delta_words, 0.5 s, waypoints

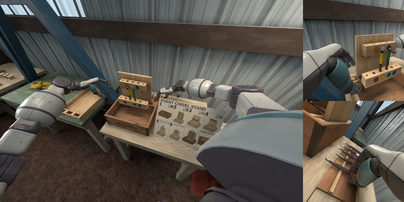R 98 700 759, -24 97 9, -92 -26 30, 8, tips 22 43 153, 30 71 155, 6 72 154. L -337 476 601, 63 77 5, -37 36 -86, 69, tips 21 -13 153, 30 -102 154, 6 -103 154. Base. Head -32 44. Camera 735, 0 69 72, 100 0 0

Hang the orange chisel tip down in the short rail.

R right 1 up 8 close 8t502512497i500490497m500496499 L right 0 open 1t500500500i500500500m500499500 B500500500
